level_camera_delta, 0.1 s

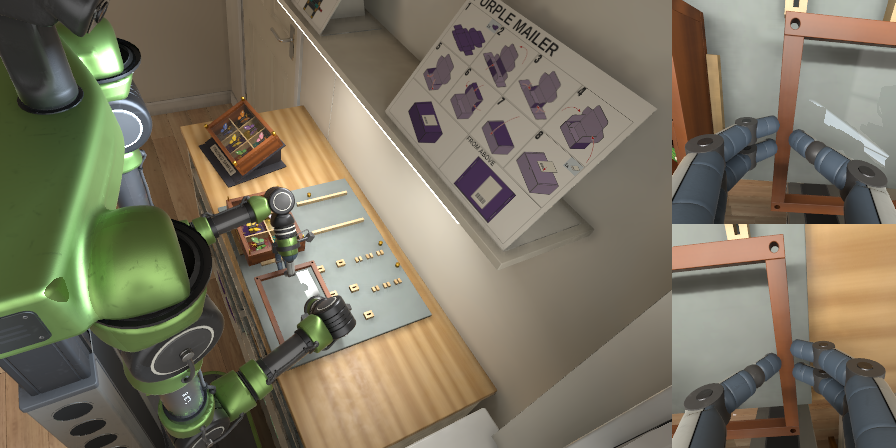R 69 1105 567, 0 100 0, 41 0 -91, 8, tips 0 -11 144, 12 14 146, -12 14 146. L -26 1106 781, 0 100 0, 41 0 -91, 8, tips 0 13 144, 12 -12 146, -12 -12 146. Base. Camera 1982, 8 75 66, 99 -11 0

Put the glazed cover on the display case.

R521463472499499500492t500519490i500484493m500483493 L520463472500500500492t500481491i500514494m500515494 B500500500
